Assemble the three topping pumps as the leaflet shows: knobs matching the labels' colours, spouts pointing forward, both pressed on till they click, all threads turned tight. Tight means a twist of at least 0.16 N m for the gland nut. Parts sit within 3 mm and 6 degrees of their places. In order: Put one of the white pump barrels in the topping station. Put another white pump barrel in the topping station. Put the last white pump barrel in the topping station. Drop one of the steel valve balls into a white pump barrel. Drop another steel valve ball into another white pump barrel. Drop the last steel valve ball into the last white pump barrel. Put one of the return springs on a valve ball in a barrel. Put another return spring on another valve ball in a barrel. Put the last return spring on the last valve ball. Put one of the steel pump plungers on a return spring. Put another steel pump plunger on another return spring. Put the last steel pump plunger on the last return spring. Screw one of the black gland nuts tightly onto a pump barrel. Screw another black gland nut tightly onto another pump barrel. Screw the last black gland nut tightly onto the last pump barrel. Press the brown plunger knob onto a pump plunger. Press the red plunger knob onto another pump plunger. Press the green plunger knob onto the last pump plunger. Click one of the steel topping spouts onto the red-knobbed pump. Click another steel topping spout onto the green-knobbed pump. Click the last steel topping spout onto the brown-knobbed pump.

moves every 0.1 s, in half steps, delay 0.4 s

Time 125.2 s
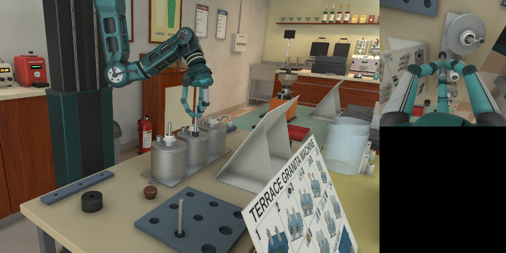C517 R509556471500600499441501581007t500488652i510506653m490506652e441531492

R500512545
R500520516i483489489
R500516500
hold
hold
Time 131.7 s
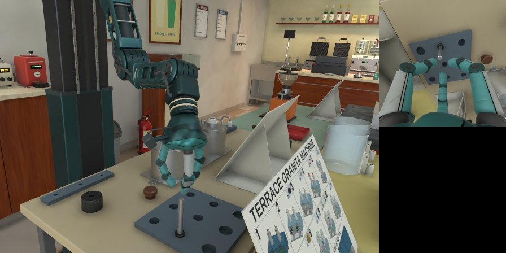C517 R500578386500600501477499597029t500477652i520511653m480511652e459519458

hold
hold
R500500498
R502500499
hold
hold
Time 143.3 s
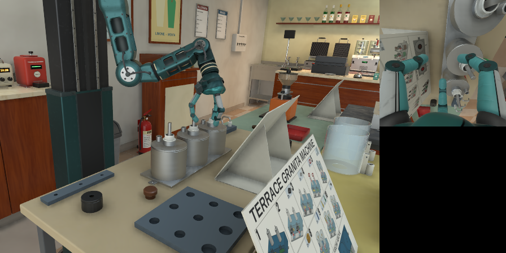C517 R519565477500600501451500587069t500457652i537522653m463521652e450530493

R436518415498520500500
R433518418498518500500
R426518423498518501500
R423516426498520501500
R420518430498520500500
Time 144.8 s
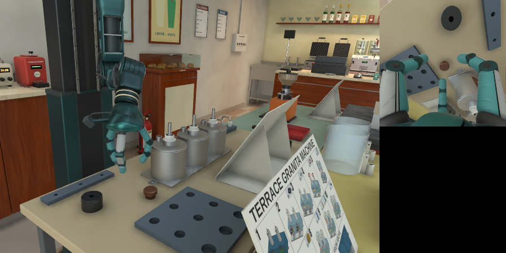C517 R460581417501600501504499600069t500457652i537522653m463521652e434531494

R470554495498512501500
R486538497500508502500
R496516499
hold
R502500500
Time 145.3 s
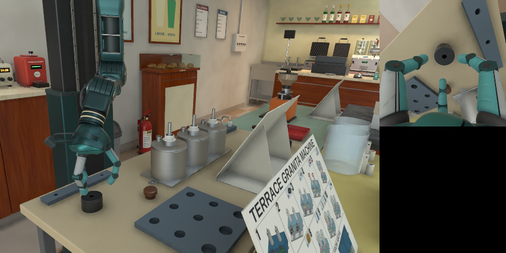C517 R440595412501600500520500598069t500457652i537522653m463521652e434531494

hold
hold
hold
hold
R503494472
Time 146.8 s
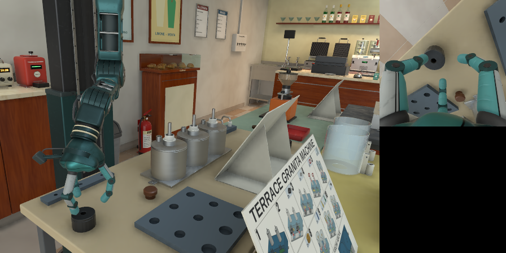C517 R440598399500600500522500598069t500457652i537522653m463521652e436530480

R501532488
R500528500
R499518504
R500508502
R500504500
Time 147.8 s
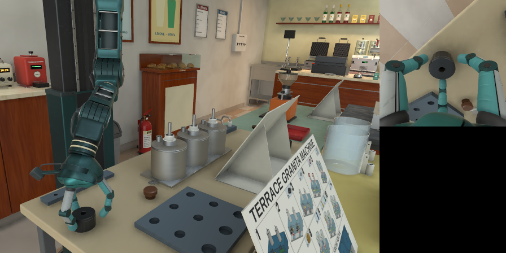C517 R441606393500600500522500598069t500457652i537522653m463521652e437528473

Rt500504500i495497500m504497500
Rt500504500i495497500m504497500
Rt500504500i495497500m504497500
Rt500504500i495497500m504497500
Rt500499500i499500500m504498500
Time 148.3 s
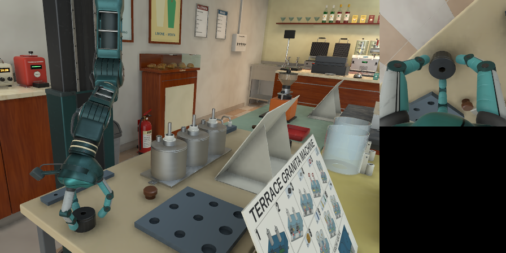C517 R441606393500600500522500598062t500461652i534520653m466520652e437528473

Rt500499500m501499500
Rt500505499i493496498m506497498
Rt500511497i486492495m512493495
Rt500515496i481489493m517490493
R500496500
R500484500
R505470503500498500500
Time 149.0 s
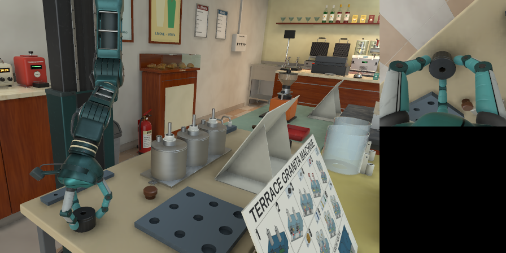C517 R441606393500600500522500598053t500463652i530517653m471517653e437528473

R531458516500488500500
R560450533500476500500
R578454545500470500500
R586466551500470498500
R589472556500470498500
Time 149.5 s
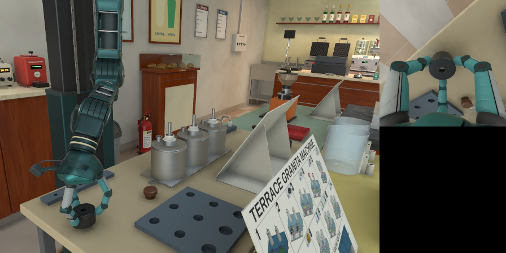C517 R441602393500600500521500598050t500465652i528516652m472516652e437529474

R587472558500468498500
R585472559502468499500
R584472563502468499500
R581472566500470500500
R578472570500470500500
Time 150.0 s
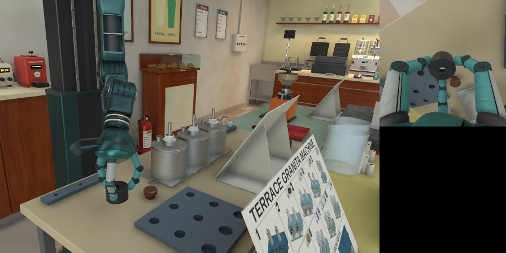C517 R461592405500600499496501600050t500465652i528516652m472516652e437530485

R576472571502470499500
R573472575502468499500
R570472576502468499500
R569472580502470499500
R565472581502470499500
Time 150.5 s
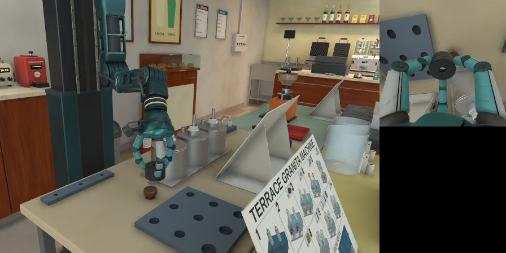C517 R483584423499600499467501594050t500465652i528516652m472516652e436531491

R562472585502468499500
R557472588502468499500
R555470589500470500500
R550470592500470500500
R548472594502470499500
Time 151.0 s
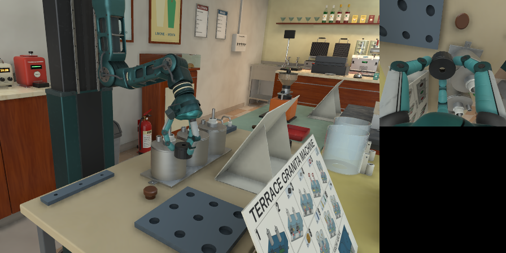C517 R502576444500600499441500581050t500465652i528516652m472516652e436531492

R543472595502470499500
R540470598502468500500
R536472599502468500500
R534472600502468500500
R528472599502470500500
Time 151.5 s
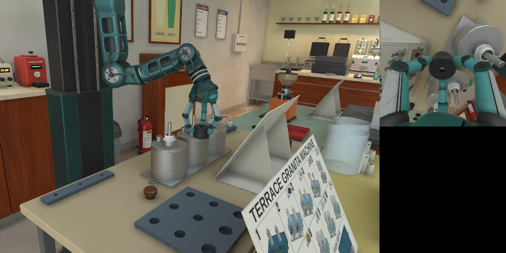C517 R515568469500600499421501561050t500465652i528516652m472516652e440531492

R524470600502470500500
R521470602502470499500i482491493m515492495
R519474603502470499500
R515484600502468500500
R513496593502470500500
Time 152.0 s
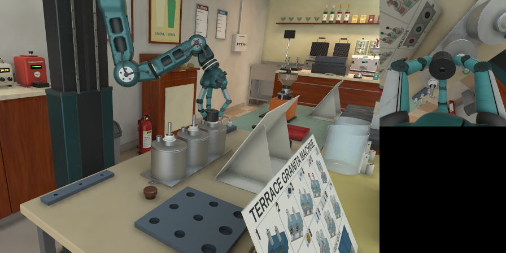C517 R524561496500600499406500535050t500465652i528516652m472516652e448530495

R507514557502482500500
R502530519
R500540500
R499536496
R499522498
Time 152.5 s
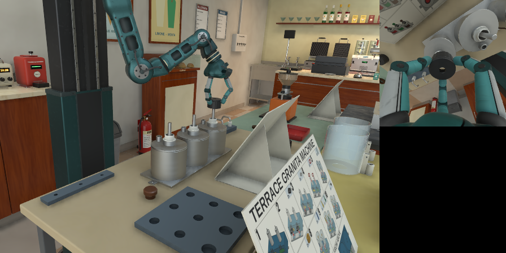C517 R529556523500600499400500507050t500465652i528516652m472516652e456527502

hold
hold
Ri482491493m515492495
Ri482491493m515492495
R499502498i482491493m515492495
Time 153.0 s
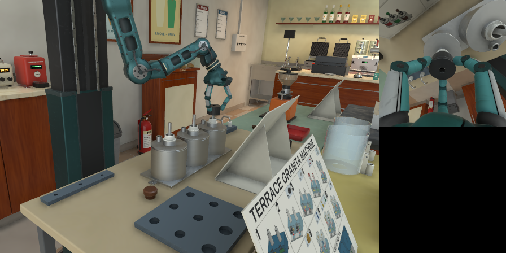C517 R529564525500600500400500505050t500465652i528516652m472516652e454528501

R498506500i482491493m515492495
R500510500t500514496i482491493m516492495
R500510500i482491493m516492495
R500508500i482491493m516492495
R500508500i482491493m516492494
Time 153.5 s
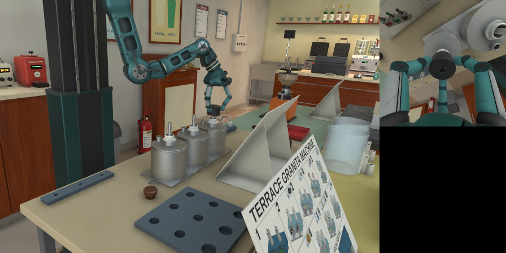C517 R529564525500600500400500505050t500465652i528516652m472516652e454528501

R500510500i482491493m516492494
R500508500i482491493m516492494
R500504500i482491493m516492494
Ri482491493m516492494
Ri482491493m516492494
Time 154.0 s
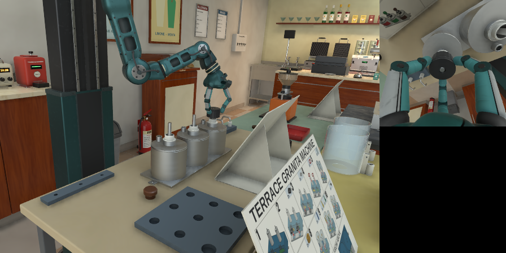C517 R529567525500600500400500505050t500465652i528516652m472516652e453528501

Ri482492493m516492494
R500502500i482492493m516492494
R500520500i482492493m516492494
R500536500i482492493m516492494
R498530500i482492493m516492494
R499516498500506500500i482492493m516492494
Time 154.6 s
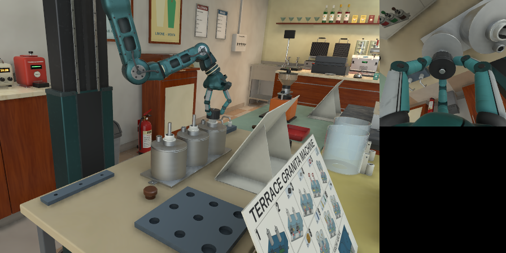C517 R529568525500600500400500505050t500465652i528516652m472516652e453528501

R500506498500544500500i482492493m516492494
R499502498500584500500i482492494m516492494
R500502498498602500500i482492494m516492494
R500502498498598501500i482492494m516492494
R500502498500562500500i482492494m517492494
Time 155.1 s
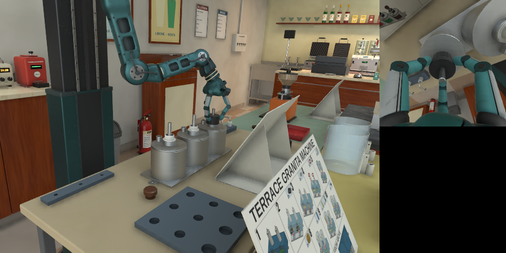C517 R529574525500600500401500510050t500465652i528516652m472516652e452529501

R499502498500522500500i482492493m516492493
Ri482492493m516492494
R499502496500500502500i482492493m516492493
Ri482493494m517492494
Rt500510497i486494496m513494496
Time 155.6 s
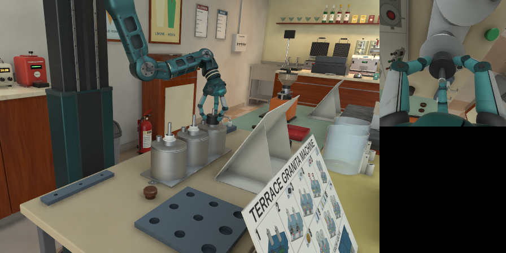C517 R529574526501600500432500574050t500466652i528516652m472516652e459526507

R499500498t500503499i495498499m504498499
Rt500499500i501500500m499500500
R501504496t500499500
R500506498t500498500i502501500m499501500
R502508499t500497500i502501500m499501500
R504508501t500494500i506503500m495503500
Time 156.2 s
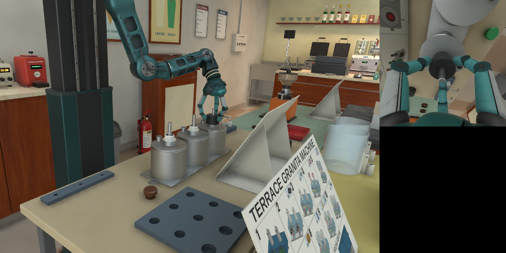C517 R529574526500600500433500574051t500465652i528516652m471517652e460526507

R516506504t500496500m494503500
R527502515
R523500551i502501500m498501500
R510498580
R480498530i494496499m501500500
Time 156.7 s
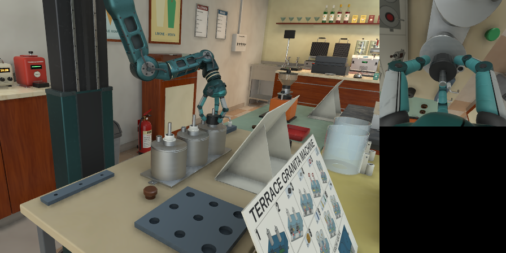C517 R529575525500600500433500574059t500461652i532518653m468519653e460526507

R449500457
R419502425i499499500
R409502431
R475500459t500509499
R562498480t500503500
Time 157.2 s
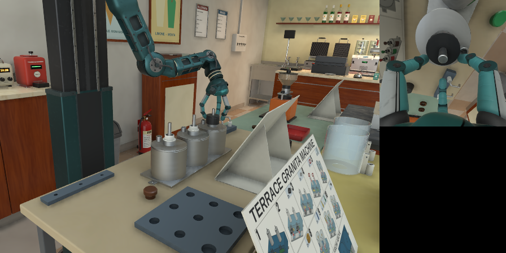C517 R531576535500600499433500574067t500459652i537521653m464521653e464523512

R607500474
R606502459t500499500
R545502500m510494498
R484498560m504498499
R468496599m501499500
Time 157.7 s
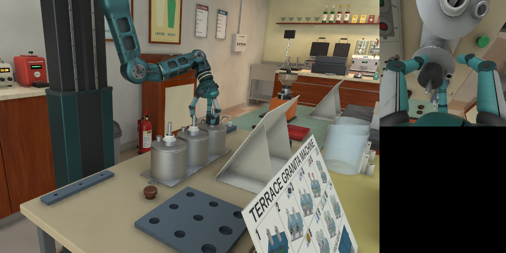C517 R523575522500600501432500573071t500459652i536521653m457525653e455528504

R484494611
R479498544i491495498
R456504461i496498499m499500500
R426504423i499500500
R407504424t500505500
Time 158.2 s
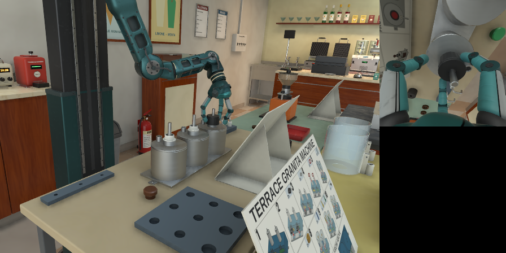C517 R533576527499600500432500574071t500458652i543525653m465520652e464524510

R470500454t500510499
R558496479t500504500
R606500478t500501500
R610502462t500499500m508495499
R551502500m511494499
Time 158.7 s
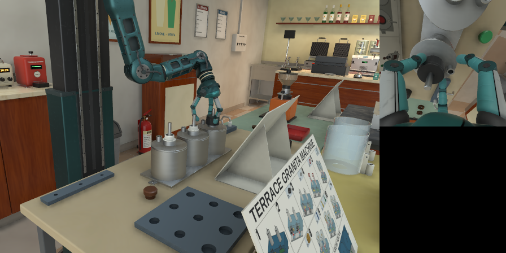C517 R520576523500600500432500574068t500456653i535520652m464521652e451529503

R487498556m505497500
R466494599m501499500
R480494612
R477498546i490494499m499501500
R457506463i496497499
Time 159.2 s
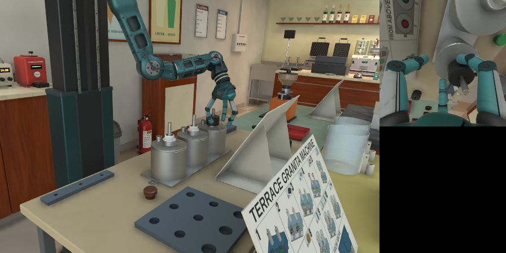C517 R537576519499600500432499574067t500459652i536521652m464521652e464524506

R428506423i499499500
R408504421
R466500451t500510499i501501500
R555496478
R604500475t500501500
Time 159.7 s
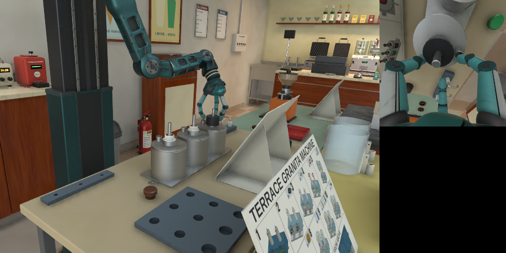C517 R529575533502600499432502573069t500454653i535520652m465520653e460525509

R612502463
R553502500m512493498
R489498557m505497499
R466494599m501499500
R485494618
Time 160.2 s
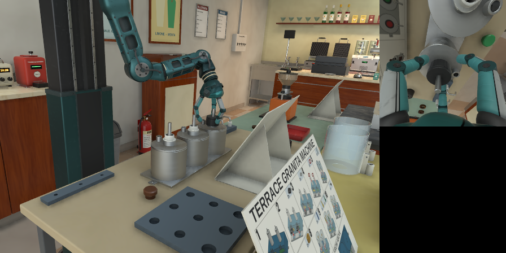C517 R529575521500600500432500573073t500460652i535520652m455526654e459526505

R505498585i490494499
R510504535i495497500
Ri499499500m499500500
hold
Ri501501500
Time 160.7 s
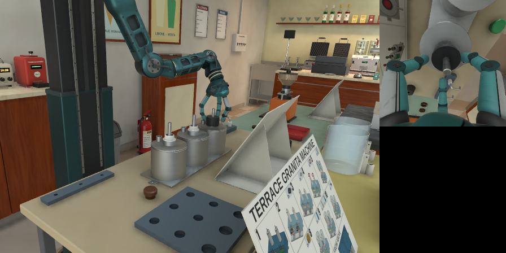C517 R532575534501600500432500574068t500459652i539523653m465520652e466522513

hold
R497500505
R499502506
hold
hold
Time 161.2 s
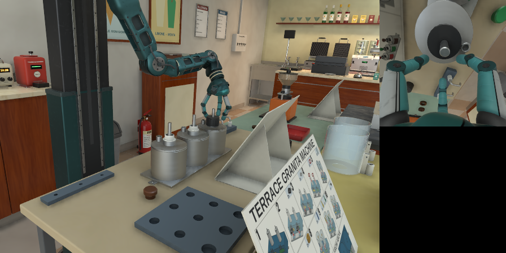C517 R533576538500600500433500574065t500459652i535520652m464521652e467522515

hold
hold
R474498463
R450500426
R422502420
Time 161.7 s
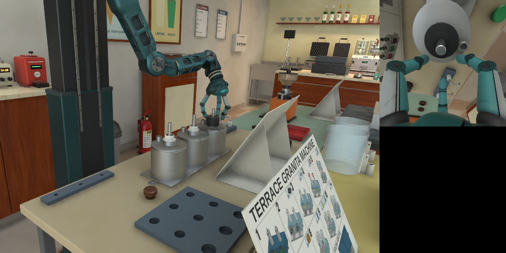C517 R533576538500600500433500574066t500459652i535520652m464521652e466522514

R409502431
R476500461t500509499
R562498480t500503500
R607502474t500501500
R613500459t500499500
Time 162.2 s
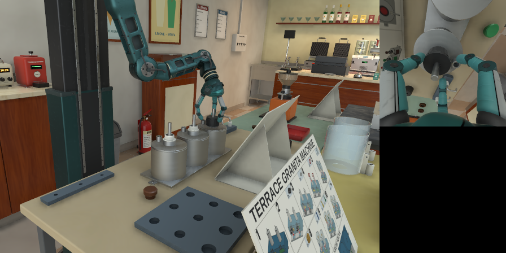C517 R525575527501600500432500574071t500451653i535520652m464521652e455527506

R552504498m510494499
R489500557
R468496599m501499500
R475496622
R475496556i491495499
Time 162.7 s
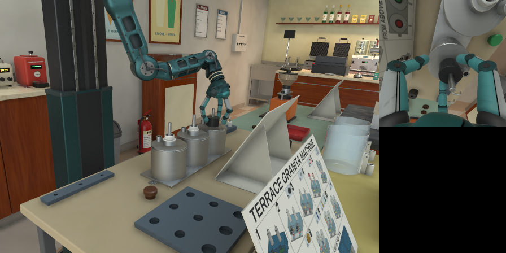C517 R535575519500600500432500573068t500460652i536521652m461523653e463525505

R454504469
R428506423i499499500
R405508414t500503500
R459504441t500511499
R546494470
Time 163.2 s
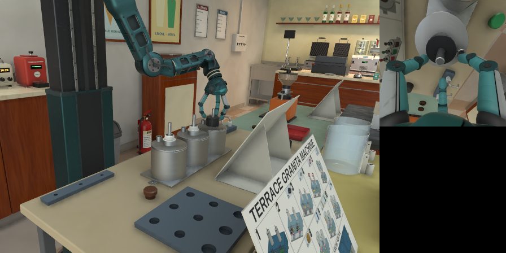C517 R530575535501600499432501573067t500458652i537521652m465520652e464523512

R599496472t500501500
R617498464
R566508499m514492498
R494506550
R452496546m502499500
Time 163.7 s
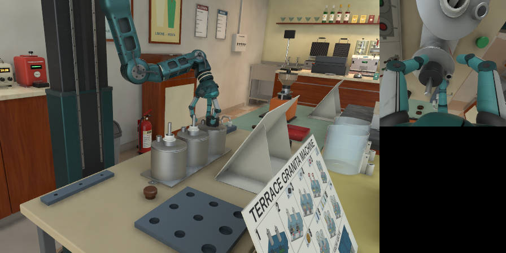C517 R522575521499600501431499573070t500459652i536521652m458524653e454528504

R444494536
R467494519i496498500m498501501
hold
hold
hold
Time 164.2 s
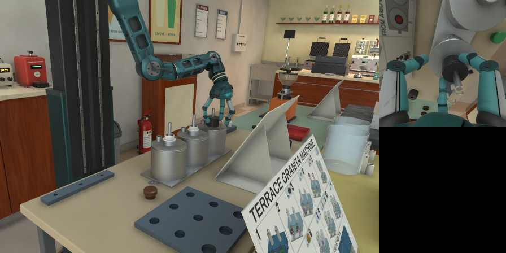C517 R533576522499600500432499573067t500459652i539523653m466520652e462525507

hold
Ri501500500
R495498503
R500500502
hold
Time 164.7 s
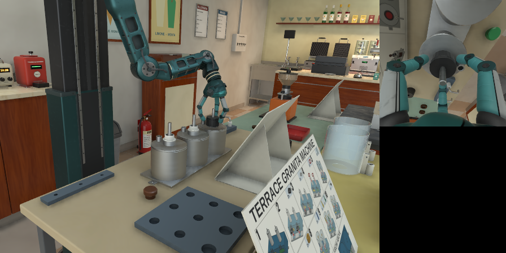C517 R530576525500600500433500574066t500459652i535520653m464521653e459526507

hold
hold
hold
Rt500505500i495497500m505497500
hold
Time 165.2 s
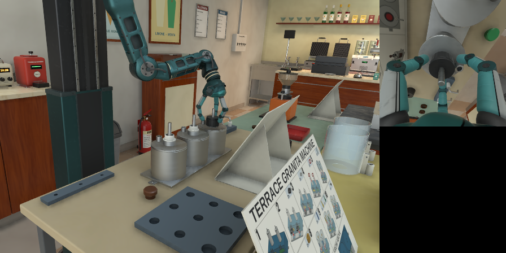C517 R529575525500600500433500574066t500459652i536521653m464521653e459526507

Rt500505500
Rt500505500i495497500m505497500
Rt500505500i495497500m501500500
Rt500505500i495497500
Rt500503499i496498498m505497498
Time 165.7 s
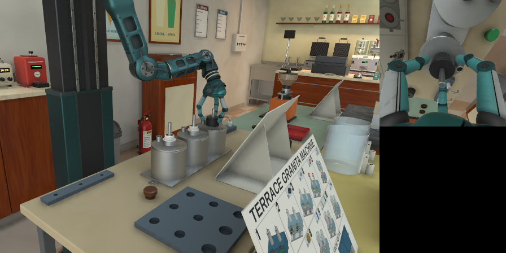C517 R529575525500600500433500574059t500462653i533519653m467519653e459526507

Rt500508497i489494496m514492496
Rt500514495i482490492m521488492
Rt500516494i481489491m522487491
Ri481489492
hold
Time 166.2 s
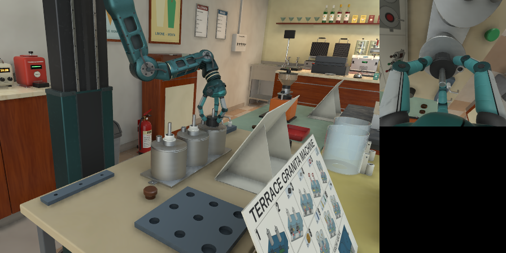C517 R529575525500600500433500574053t500466653i529517653m468518653e459526507

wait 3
R504500499
R506500499
hold
hold
R506500501500512500500
R506500501500524500500
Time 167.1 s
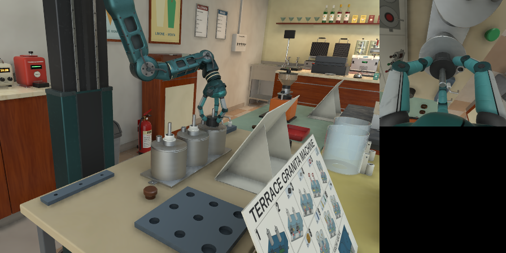C517 R529575525500600500433500574050t500468652i528516652m470517652e459526507

R506500501500530498500
R506500501500532498500
R506500499500534500500
R506500501500532500500
R505500503500522500500
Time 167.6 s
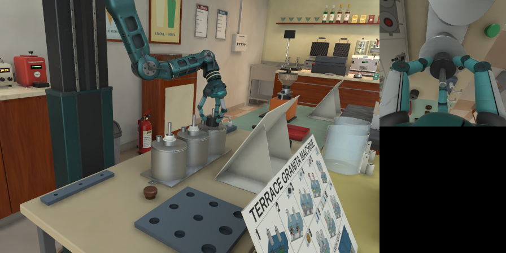C517 R529576525500600500440500580050t500468652i528516652m470517652e461525508

Rt500511496i479489492
R503498503i479489492
R503500503500506498500i478489491
Rt500509497i483492494m516491494
R503498503t500503499i494497498m506497498
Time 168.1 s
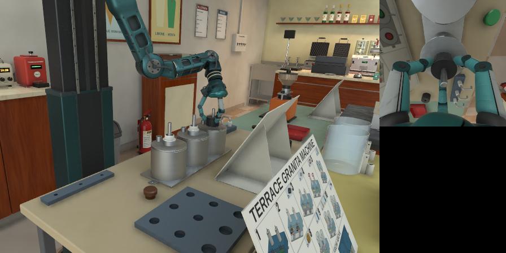C517 R529576525499600500458500591049t500470651i529517652m470517652e465524509

Rt500499500i501500500m499500500
R503496503t500499500
R503492503t500498500i501501500m498501500
R501468502t500498500i501500500m498501500
R499442498t500493500i503502499m495503500
R492428473500496500500t500491501i505503500m495503500
R486428447500492500500t500492501
